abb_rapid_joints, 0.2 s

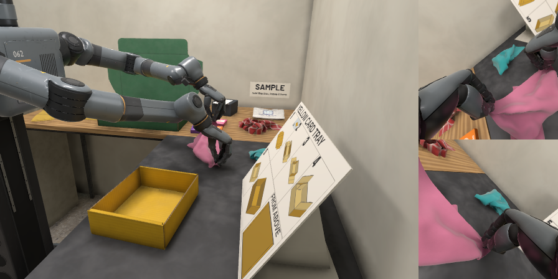R joints 71 14 -79 60 44 -54 61, 693 89 29, -3 -1 -100, 97 23 -3, 0, tips 15 41 124, 24 49 124, 6 51 125, -13 48 121. L joints 41 66 -46 104 49 -61 47, 650 276 120, 0 -1 -100, -100 2 0, 0, tips 16 -36 122, 23 -46 123, 6 -49 124, -13 -48 121. Torso joints 633. Base. Camera 803 -809 444, -15 92 -35, 99 16 1
T_ROB_R: MoveAbsJ [70.8,13.8,-79.4,59.6,44.5,-53.5,60.8], vmax, fine, tool0;
T_ROB_R: g_MoveTo 0.0;
T_ROB_R: Set_thumb [15.5,40.5,124.0];
T_ROB_R: Set_index [23.6,48.7,124.4];
T_ROB_R: Set_middle [5.6,50.6,125.4];
T_ROB_R: Set_ring [-12.6,47.7,121.0];
T_ROB_L: MoveAbsJ [41.1,66.3,-45.9,104.1,48.8,-60.9,47.3], vmax, fine, tool0;
T_ROB_L: g_MoveTo 0.0;
T_ROB_L: Set_thumb [16.0,-36.3,122.4];
T_ROB_L: Set_index [23.4,-45.6,123.3];
T_ROB_L: Set_middle [5.6,-49.1,124.2];
T_ROB_L: Set_ring [-12.6,-47.8,121.1];
Set_torso [632.5];
Set_base [0.0,0.0,0.0];

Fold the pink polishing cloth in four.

T_ROB_R: MoveAbsJ [70.7,16.0,-78.5,63.9,42.5,-56.6,64.4], vmax, fine, tool0;
T_ROB_R: Set_thumb [18.4,54.7,119.6];
T_ROB_R: Set_index [22.7,40.9,121.6];
T_ROB_R: Set_middle [5.6,45.7,123.1];
T_ROB_R: Set_ring [-13.1,48.3,121.0];
T_ROB_L: g_MoveTo 0.5;
T_ROB_L: Set_thumb [18.0,-45.3,119.5];
T_ROB_L: Set_index [22.6,-40.8,121.4];
T_ROB_L: Set_middle [5.6,-46.7,122.8];
T_ROB_L: Set_ring [-13.2,-48.5,121.1];
